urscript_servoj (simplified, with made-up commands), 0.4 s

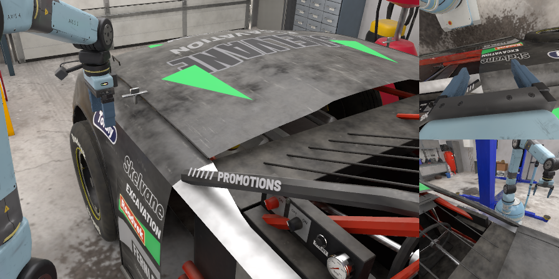R joints -47 2 0 113 0 66 47, 484 351 1130, 0 0 -100, 0 100 0, 94. Camera 213 -590 1626, 47 71 -52, 84 -54 2
servoj([-0.8195, 0.0280, 0.0060, 1.9664, -0.0002, 1.1473, 0.8256])
rq_move(0)

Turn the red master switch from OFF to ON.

servoj([-0.7973, 0.0127, -0.0104, 2.0043, -0.0139, 1.1111, 0.8105])
rq_move(109)
